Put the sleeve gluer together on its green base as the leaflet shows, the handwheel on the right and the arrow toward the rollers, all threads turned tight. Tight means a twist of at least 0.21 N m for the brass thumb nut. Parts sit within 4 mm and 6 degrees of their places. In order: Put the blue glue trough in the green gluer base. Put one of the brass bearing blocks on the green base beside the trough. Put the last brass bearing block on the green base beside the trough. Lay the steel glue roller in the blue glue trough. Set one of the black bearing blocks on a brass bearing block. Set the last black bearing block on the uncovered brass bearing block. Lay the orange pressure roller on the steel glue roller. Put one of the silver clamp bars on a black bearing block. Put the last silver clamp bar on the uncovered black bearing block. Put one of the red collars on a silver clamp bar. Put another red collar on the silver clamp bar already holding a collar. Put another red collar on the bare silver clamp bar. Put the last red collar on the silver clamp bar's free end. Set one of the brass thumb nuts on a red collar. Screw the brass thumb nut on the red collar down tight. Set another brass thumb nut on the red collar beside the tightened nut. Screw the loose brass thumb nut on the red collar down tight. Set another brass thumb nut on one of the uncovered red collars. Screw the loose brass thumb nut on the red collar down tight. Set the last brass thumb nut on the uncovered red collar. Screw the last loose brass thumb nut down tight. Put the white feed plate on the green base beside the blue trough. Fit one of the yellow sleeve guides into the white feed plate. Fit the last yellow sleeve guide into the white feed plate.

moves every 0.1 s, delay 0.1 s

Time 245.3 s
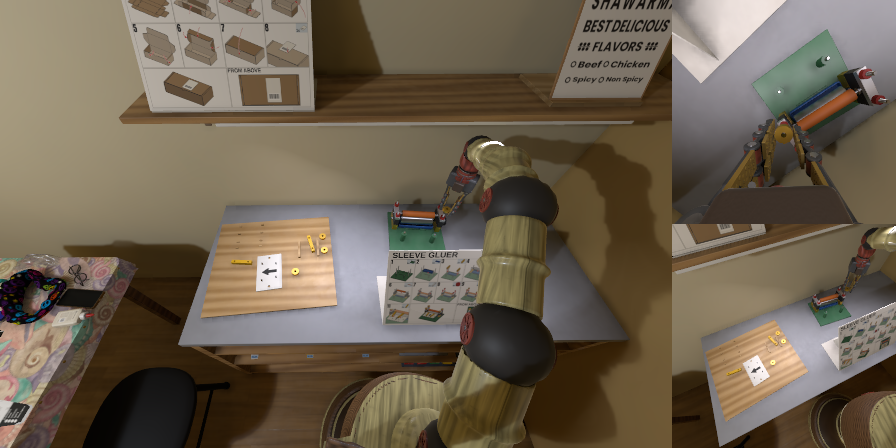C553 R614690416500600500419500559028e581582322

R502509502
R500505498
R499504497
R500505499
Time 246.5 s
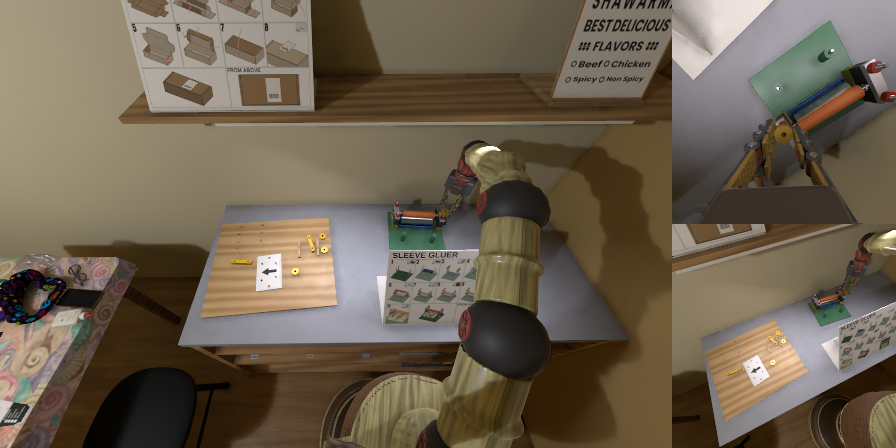C553 R615694417500600499419500559027e582586323

R497483492
R496490491
R497495494
hold
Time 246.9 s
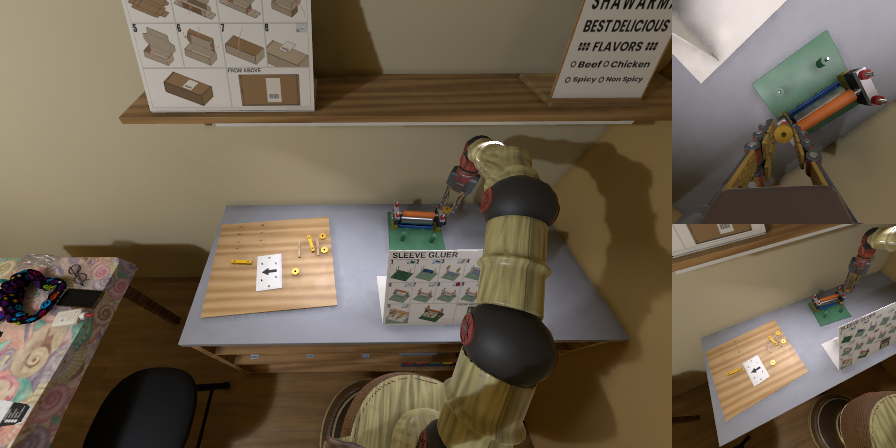C553 R614688415500600500419500559027e581581321

hold
hold
hold
hold
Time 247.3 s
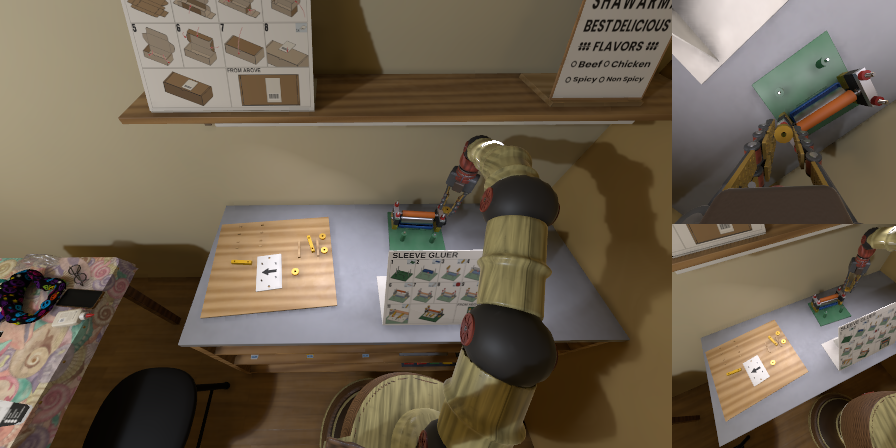C553 R614689415500600499419500559027e581581321

R500498498
hold
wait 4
R503504503
R506510507
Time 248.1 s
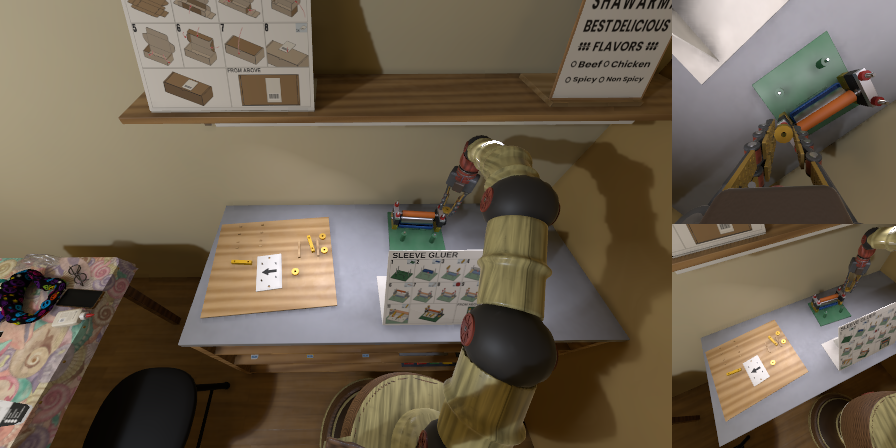C553 R614689415500600500419500559027e581581321

R506513506
R503510503
R500506499
R499504497
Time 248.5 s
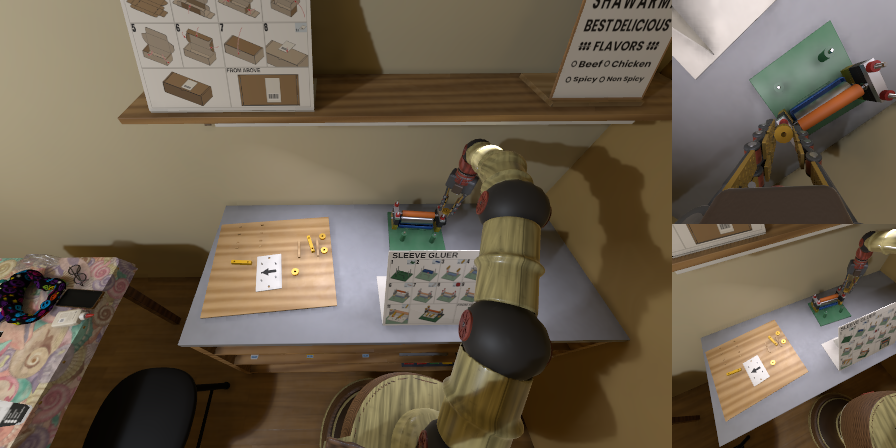C553 R615694417500600499419500559027e582586323

R499505498
R500505499
R500504499
hold
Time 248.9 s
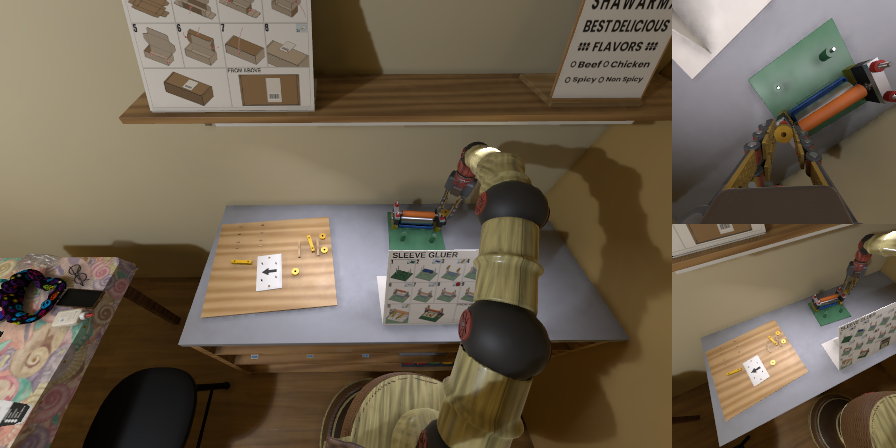C553 R615696417500600500419500559027e582587324

hold
hold
hold
hold
R500501499
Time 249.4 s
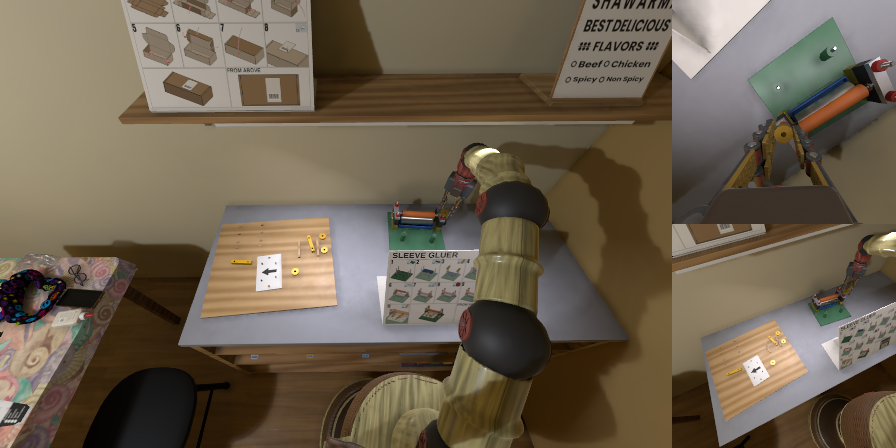C553 R615697417500600500419500559027e582587324

R500503499
R500504498
R500503498
hold
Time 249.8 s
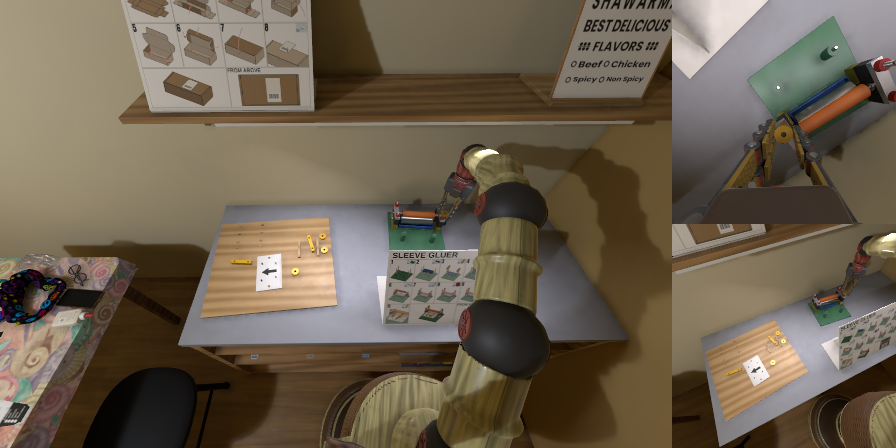C553 R615698417500600500419500559027e582588324

hold
R499500498500523500500
R499500498500546500500
R499500498500558501500
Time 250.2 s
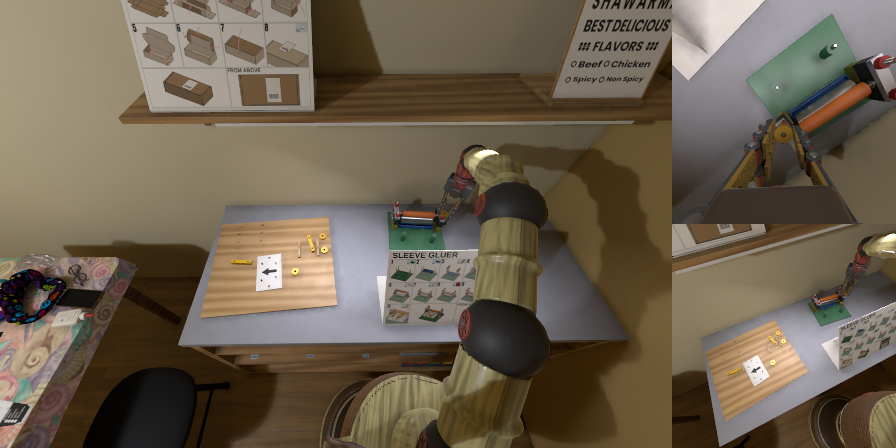C553 R615699417500600500426500567027e582588324

R500500498500558501500
R500500497500559501500
R500500497500559501500
R499500497500559501500
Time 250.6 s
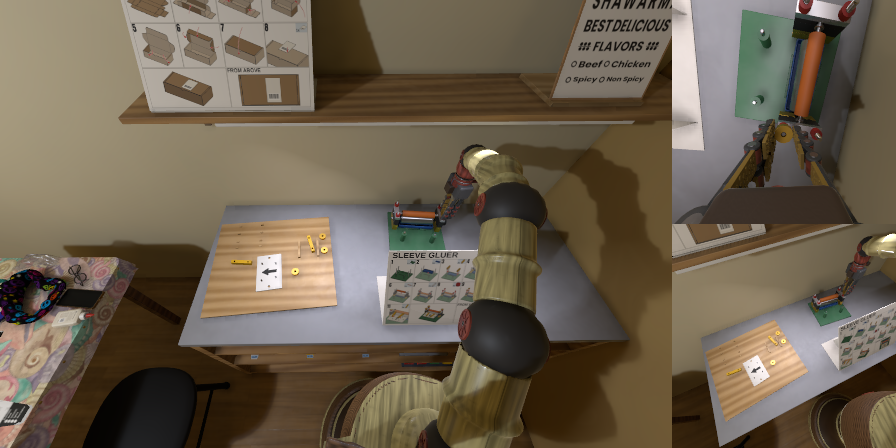C553 R615699417500600500497500600027e582588324

R499500496500559501500
R499500496500559501500
R499500496500559501500
R499500496500559501500
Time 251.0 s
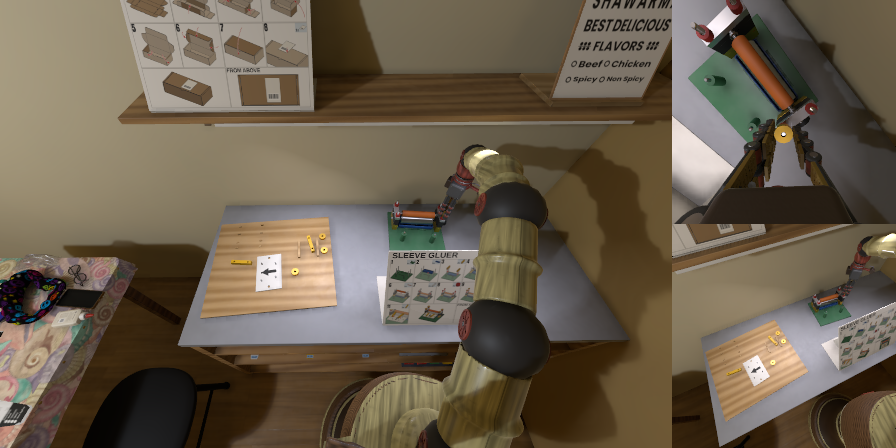C553 R615699417500600500572500570027e582588324

R498500496499559501500
R498500496499559501500
R498500496499559501500
R498500496500559501500
